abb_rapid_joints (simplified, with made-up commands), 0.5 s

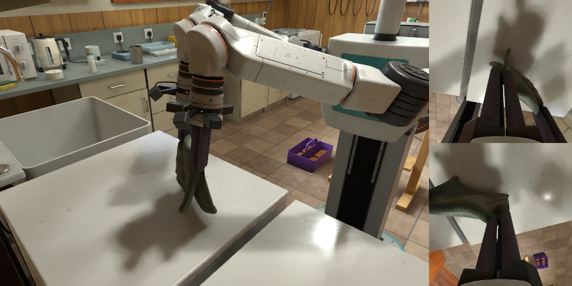R joints 125 41 62 90 -42 -99 43, 676 -241 160, 15 -6 -99, 50 -86 12, 11. L joints 96 -9 110 41 -65 -123 -59, 743 -120 161, 17 -2 -98, 50 -86 10, 10. Torso joints 643. Camera 1100 282 488, -63 -63 -46, -70 72 -2
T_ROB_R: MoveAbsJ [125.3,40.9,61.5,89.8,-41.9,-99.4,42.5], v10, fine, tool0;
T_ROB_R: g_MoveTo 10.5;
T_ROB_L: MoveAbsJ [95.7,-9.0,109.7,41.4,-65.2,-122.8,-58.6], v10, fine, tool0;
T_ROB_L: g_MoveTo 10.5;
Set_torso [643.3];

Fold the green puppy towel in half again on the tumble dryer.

T_ROB_R: MoveAbsJ [118.3,37.0,67.1,77.8,-46.5,-97.7,17.4], v150, fine, tool0;
T_ROB_R: g_MoveTo 5.3;
T_ROB_L: MoveAbsJ [96.4,-10.1,109.3,36.5,-69.6,-120.6,-44.9], v80, fine, tool0;
T_ROB_L: g_MoveTo 5.7;
